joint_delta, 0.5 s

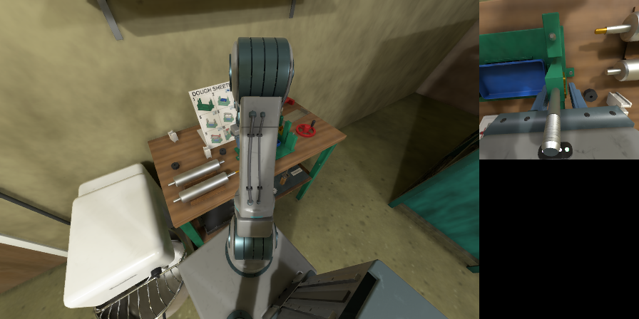R joints 39 20 3 114 -1 46 -27, 419 -263 84, 1 0 -100, 14 99 0, 38. Torso joints 478. Base. Head -38 50. Camera -16 102 635, 51 -40 -76, -62 -78 0

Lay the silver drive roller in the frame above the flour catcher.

R500469500480503552497534 B500500500
